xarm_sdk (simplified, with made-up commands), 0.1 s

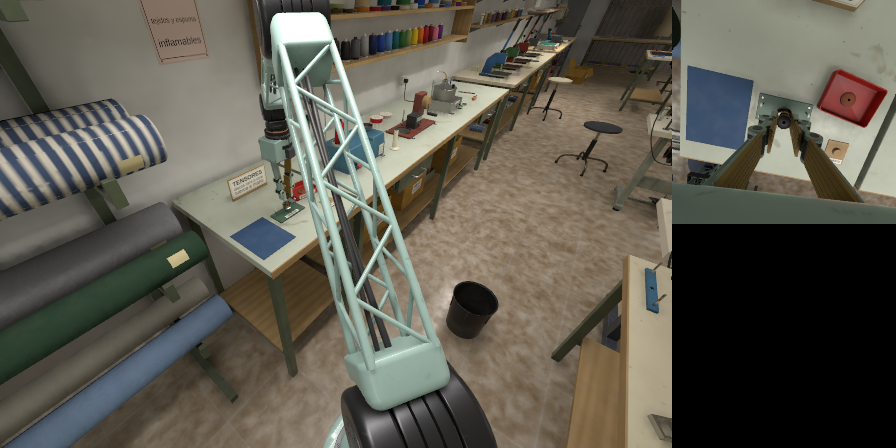R 803 -506 980, 0 0 -100, 7 -100 0, 25. Camera 33 142 1607, 48 -61 -62, -79 -62 0
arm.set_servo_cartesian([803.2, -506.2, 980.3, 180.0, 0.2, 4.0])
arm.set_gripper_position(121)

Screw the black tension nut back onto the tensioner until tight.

arm.set_servo_cartesian([803.2, -506.2, 980.3, 180.0, 0.2, -14.9])
arm.set_gripper_position(75)
